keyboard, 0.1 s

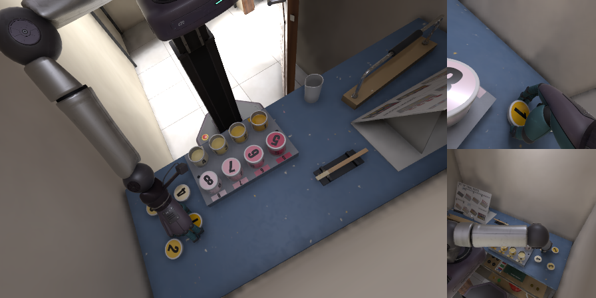R -273 680 79, 0 100 0, 53 0 -85, 50, tips 15 15 124, 24 80 125, 6 80 125, -10 40 63, -21 40 56. Base. Camera 697, -23 88 41, 97 25 0

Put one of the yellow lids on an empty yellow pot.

> x15 little 0 0 -1
